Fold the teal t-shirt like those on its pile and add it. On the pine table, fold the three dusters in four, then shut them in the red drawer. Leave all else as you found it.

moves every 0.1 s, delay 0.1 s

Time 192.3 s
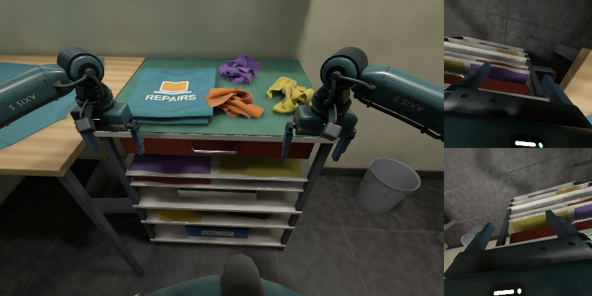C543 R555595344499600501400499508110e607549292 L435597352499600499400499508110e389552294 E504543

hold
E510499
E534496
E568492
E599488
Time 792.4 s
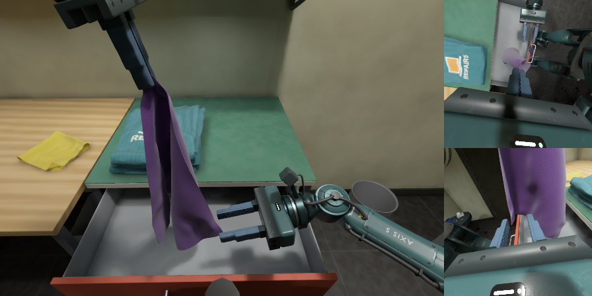C540 R500597309402517489489500599039e609591265 L476530321521598500498501400002e402506292 E500540

R494502500
R497501500
hold
hold
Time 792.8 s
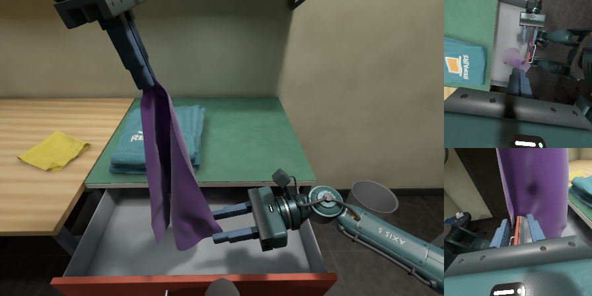C540 R497598309402517490489500599039e608591267 L476530321521598500498501400002e402506292 E500540

R500500500500500500497
hold
R500500499500500500492
hold
R501500498500500500492
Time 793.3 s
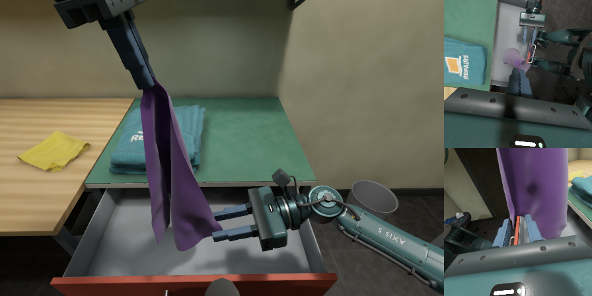C540 R497598309402517489489500599028e608591267 L476530321521598500498501400002e402506292 E500540

hold
R500500498500500500492
hold
R500501498500500500495
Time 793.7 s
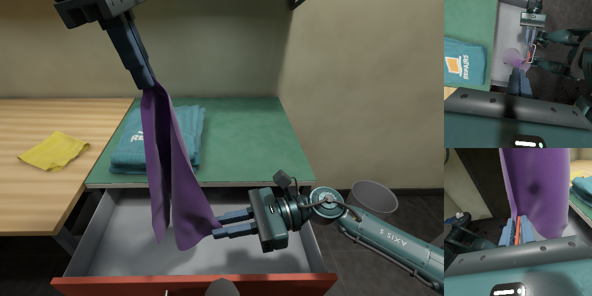C540 R498598308402517489489500599012e608591266 L476530321521598500498501400002e402506292 E500540

hold
R500500498
R500500499500500500495
R500500499
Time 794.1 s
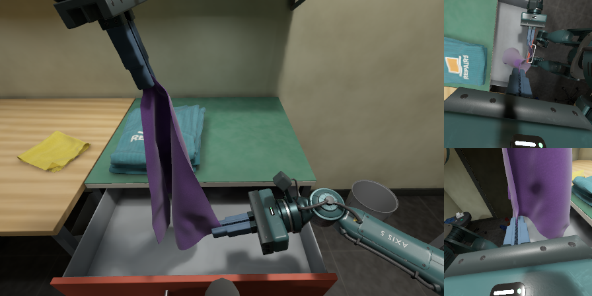C540 R497598307402517490489500599003e608591266 L476530321521598500498501400002e402506292 E500540

hold
hold
hold
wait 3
R505498501501500498500 L499501500
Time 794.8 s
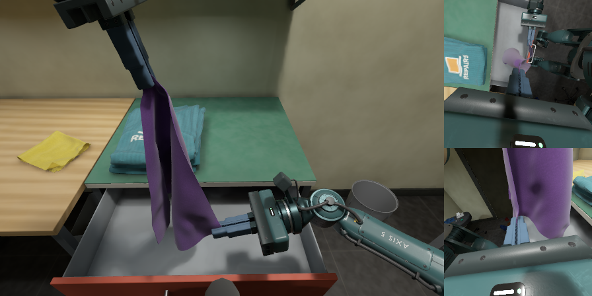C540 R497598307402517490489500599002e608591266 L476530321521598500498501400002e402506292 E500540

R510495502501501496500
R519491504501501493500 L498503500499500499500
R526488505501501490500 L496504499
R528486506501501488500 L495505499
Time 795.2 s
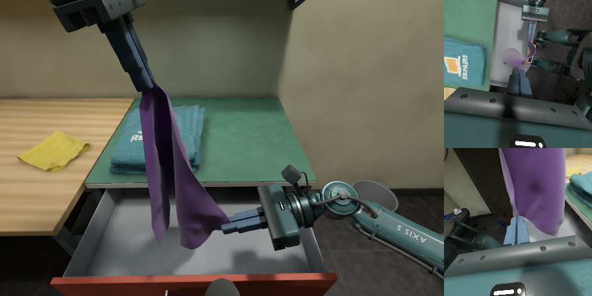C540 R504595308404526491491500600002e613586266 L475531321521598499498500400002e401507292 E500540

R527485505501501488500 L495504499500500499500
R526483505501501488500 L495505500
R524482505501501488500 L495505500500500499500
R522482505501501488500 L495505499
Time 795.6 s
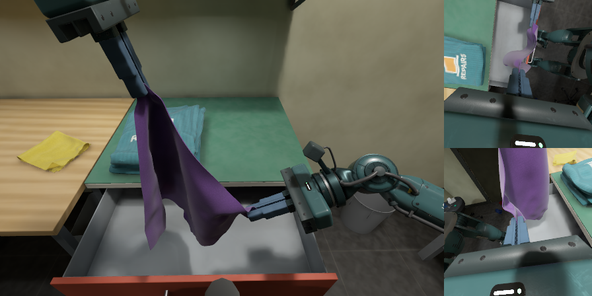C540 R516588310410543493492500600002e621574267 L473534321523597499498500400002e399509291 E500540

R520481505501501488500 L495505499500500499500
R518480505501501488500 L495505499
R517480505501501488500 L495505500500500499500
R515479505501502489500 L495506500
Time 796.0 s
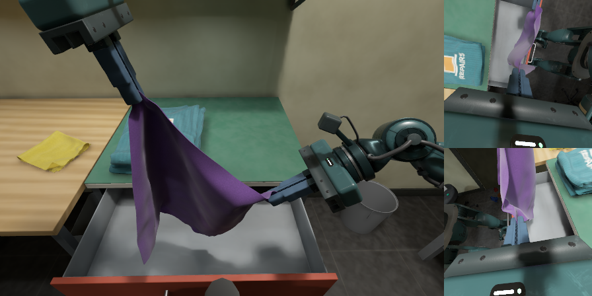C540 R524579313420559496495500600002e624564268 L471536320524597499498500400002e396511290 E500540

R514477505500502489500 L495506499e494502495
R513476504500501488500 L494506499e494502495
R512476504500501488500 L494506499500500499500e494504496
R512474504500501488500 L494507500
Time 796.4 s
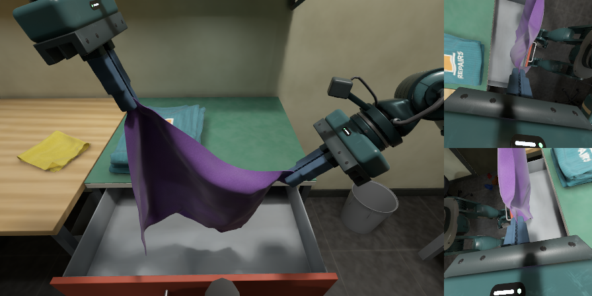C540 R531569315431573498497500600002e624557273 L468538320525597499498500400002e393512289 E500540

R511473504500501488500 L494507499
R510472504501502488500 L494507499
R509471504501502488500 L494507499
R508470503500502488500 L494507499
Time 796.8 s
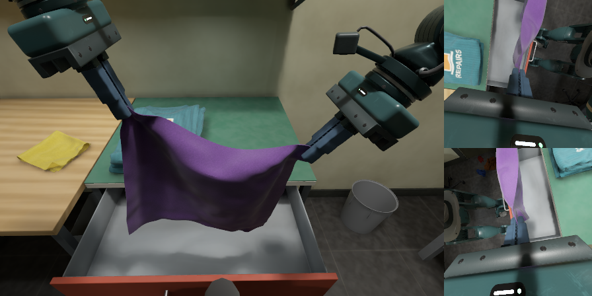C540 R536557316446584500500500600002e620549281 L466541320525597499498500400002e390514287 E500540

R506471503500501488500 L494506499500500499500
R504478503500501491500 L495505500
R502487502500501495500 L497503500
R502494501
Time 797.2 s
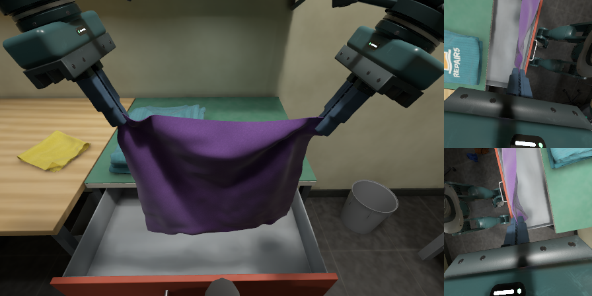C540 R538546318459591501502500600002e615540289 L464544319526596499498500400002e388517285 E500540

hold
L500500500
hold
hold
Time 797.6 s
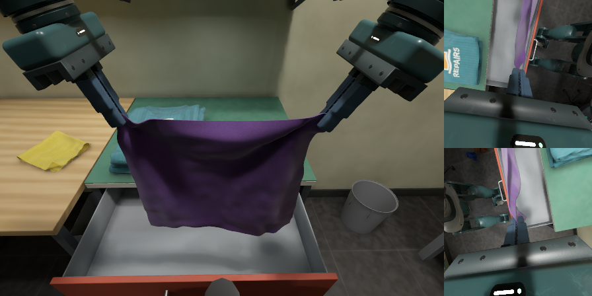C540 R538545318459591501502500600002e614539290 L463544319526597499498500400002e388517285 E500540

hold
hold
hold
hold
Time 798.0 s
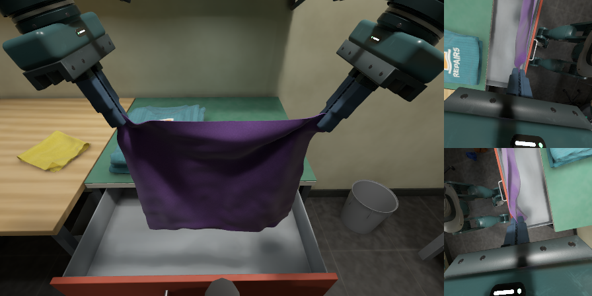C540 R538545318459591501502500600002e614539290 L463544319526597499498500400002e388517285 E500540

hold
hold
hold
B500501500
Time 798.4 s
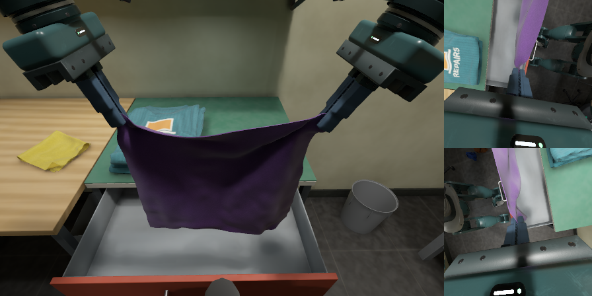C540 R538545318459591501502500600002e614539290 L463544319526597499498500400002e388517285 E500540

B500503500
B500505500
B500507500
B500509500
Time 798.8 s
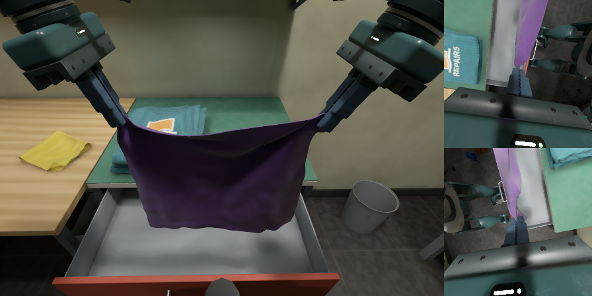C540 R538545318459591501502500600002e614539290 L463544319526597499498500400002e388517285 E500540

B500511500
B500513500
B501515500
B501517499
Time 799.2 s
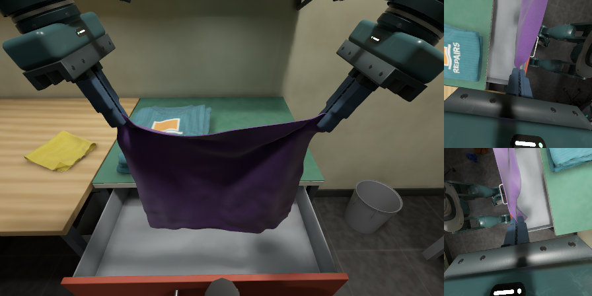C540 R538545318459591501502500600002e615539290 L463544319526597499498500400002e389517285 E500540

R499500500 B500519499
B500521500
B500522500
B501524500
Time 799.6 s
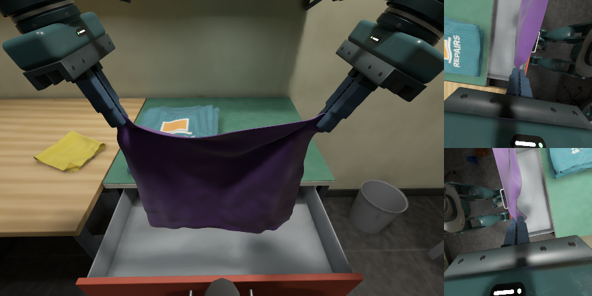C540 R538545318459591501502500600002e615539290 L463544319526597499498500400002e389517285 E500540

B501526499
R500500500 B500528499
B500530500
B501530500
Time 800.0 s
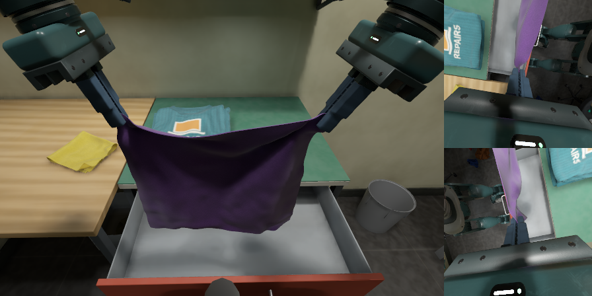C540 R538545318459591501502500600002e615539290 L463544319526597499498500400002e389517285 E500540

B501531499
B500533499
B500534500
B501535500
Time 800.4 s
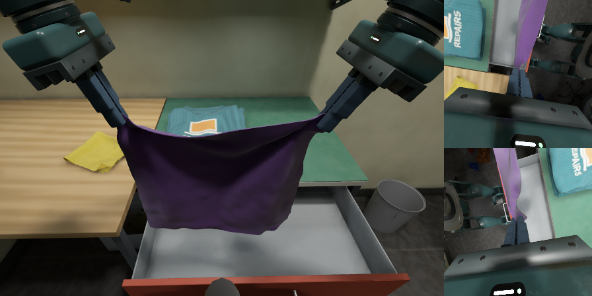C540 R538545318459591501502500600002e616539290 L463544319526597499498500400002e390517285 E500540

B501536499
B501537499
B501538499
B500538500
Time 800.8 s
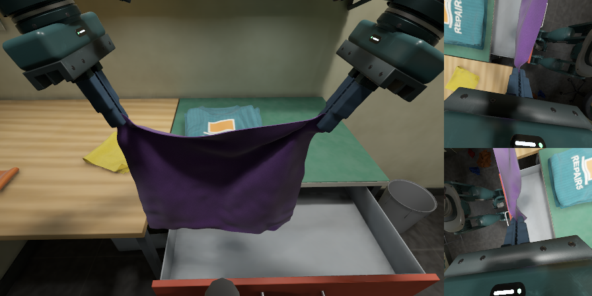C540 R538545318459591501502500600002e616539290 L463544319526597499498500400002e390517285 E500540

B500539500
B501539499
B501540499
B501539499
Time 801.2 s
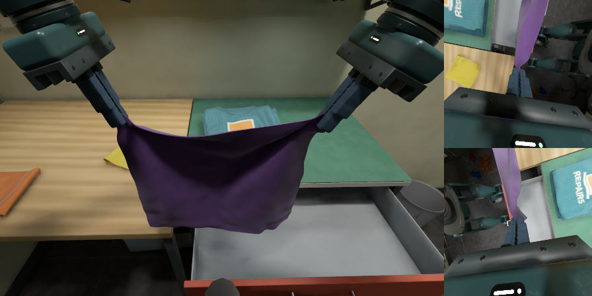C540 R538545318459591501502500600002e616539290 L463544319526597499498500400002e390517285 E500540

B501539500
B500539500
B500539499
B501539499
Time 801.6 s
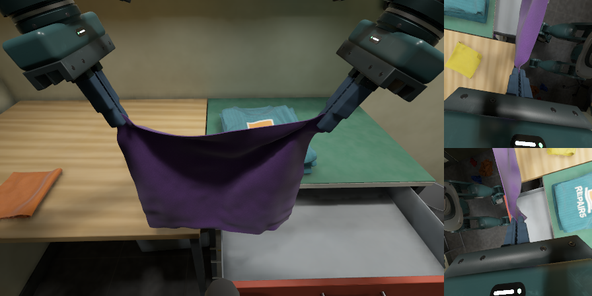C540 R538545318459591501502500600002e616539290 L463544319526597499498500400002e390517285 E500540

B501538499
B501538500
B501537500
B500536499
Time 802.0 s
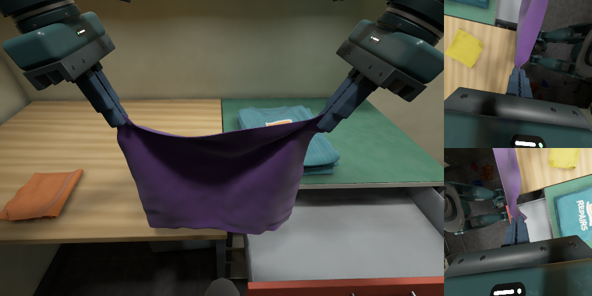C540 R538545318459591501502500600002e616539290 L463544319526597499498500400002e390517285 E500540

B500536499
B501535499
B501533500
B501532500
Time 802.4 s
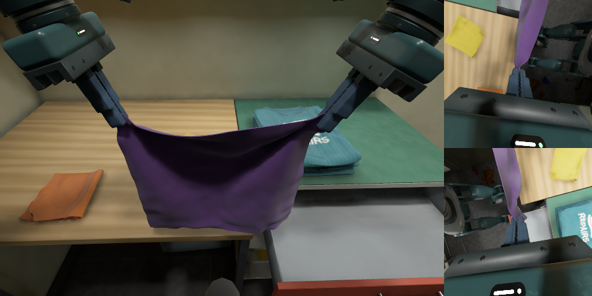C540 R538545318459591501502500600002e616539290 L463544319526597499498500400002e390517285 E500540

B500531500
B500529499
B500527499
B501526499
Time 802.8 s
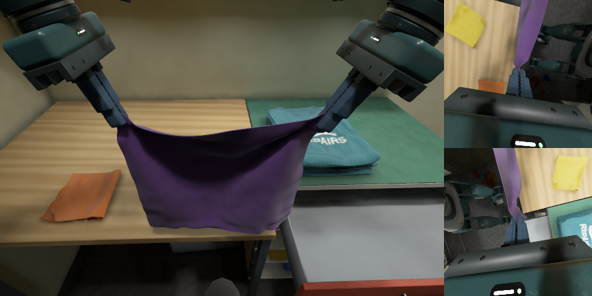C540 R538545318459591501502500600002e615539290 L463544319526597499498500400002e389517285 E500540

B501525500
B500523500
B500521500
B500519500
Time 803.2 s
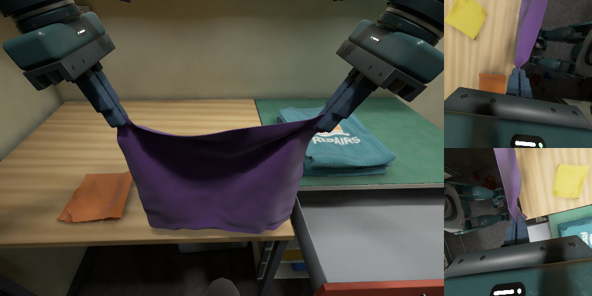C540 R538545318459591501502500600002e615539290 L463544319526597499498500400002e389517285 E500540

B501517500
B501515499
B500513499
B500511500
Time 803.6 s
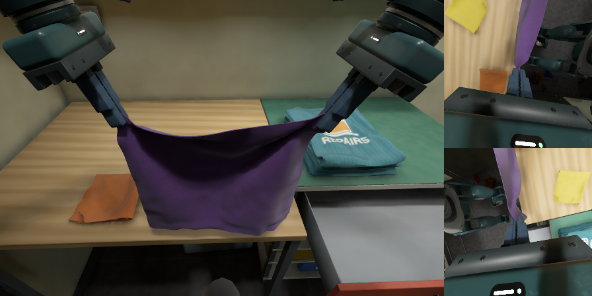C540 R538545318459591501502500600002e615539290 L463544319526597499498500400002e389517285 E500540

B500509500
B500507500
B500505500
B500503500
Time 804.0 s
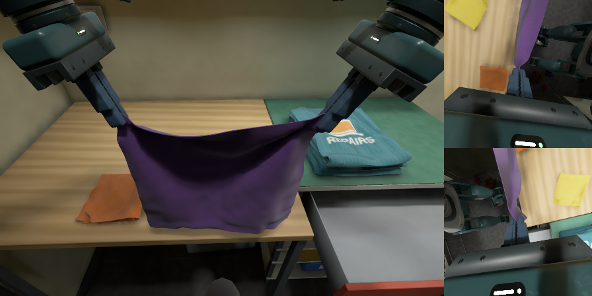C540 R538545318459591501502500600002e614539290 L463544319526597499498500400002e388517285 E500540

hold
hold
hold
hold
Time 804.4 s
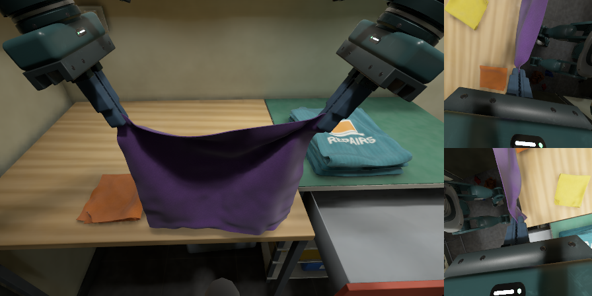C540 R538545318459591501502500600002e614539290 L463544319526597499498500400002e388517285 E500540

hold
hold
hold
hold
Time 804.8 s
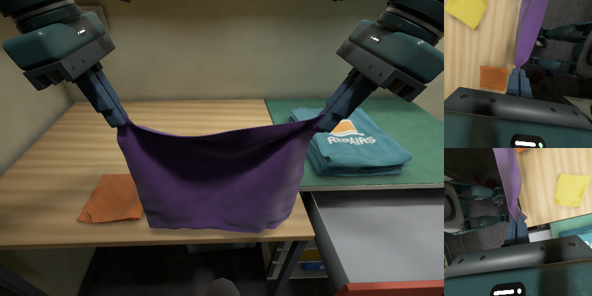C540 R538545318459591501502500600002e614539290 L463544319526597499498500400002e388517285 E500540

hold
hold
hold
hold
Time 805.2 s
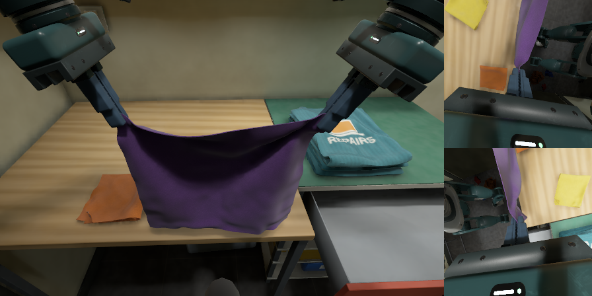C540 R538545318459591501502500600002e614539290 L463544319526597499498500400002e388517285 E500540

hold
hold
R500500495 L499500495
R500501489 L499501490
R500502481500499500500 L498502482
